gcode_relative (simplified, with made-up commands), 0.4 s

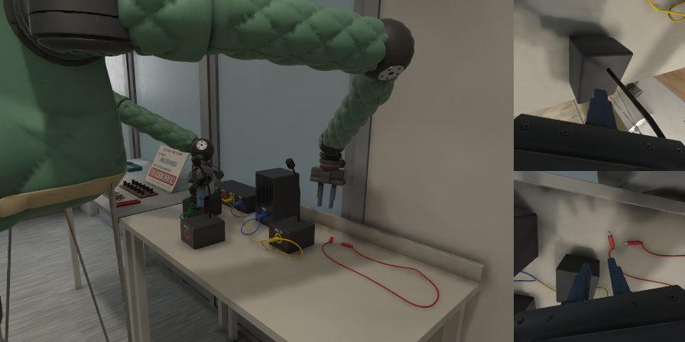R 867 -26 130, -10 -1 -99, 40 -92 -3, 28. L 556 267 119, -37 -47 -80, -5 -85 53, 0. Base. Camera -88 -784 539, 63 74 -24, 76 -65 0

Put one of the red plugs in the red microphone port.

T1 G91 G1 X1.1 Y-27.8 Z-53.3 A-2.1 B0.8 C1.0 S28.2
T2 G91 G1 X-0.5 Y-0.5 Z-0.3 A0.2 B-0.1 C0.1 S0.0
